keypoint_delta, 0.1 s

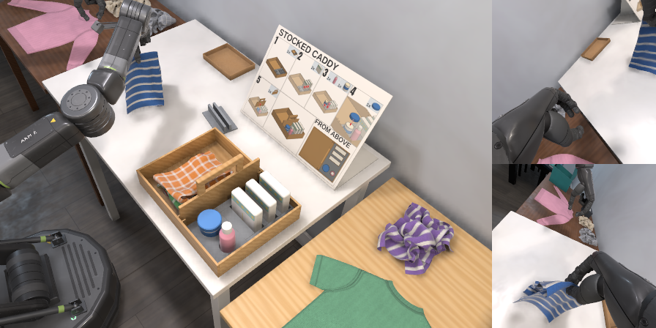R -332 785 1114, 0 100 0, -33 0 94, 0, tips 14 35 125, 25 47 125, 7 52 126, -10 43 56, -22 42 51. L -521 781 1345, 0 100 0, -91 -1 -41, 24, tips 15 -27 124, 24 -66 125, 6 -66 125, -10 -40 66, -22 -39 59. Base. Camera 1805, 1 76 65, 100 -1 0

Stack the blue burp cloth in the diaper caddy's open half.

R503479496499500499499500499t506541478i492482491m497481488r500500500l500500500 L500501500504499502496499498t500501500i500500500m500500500r500500500l500500499
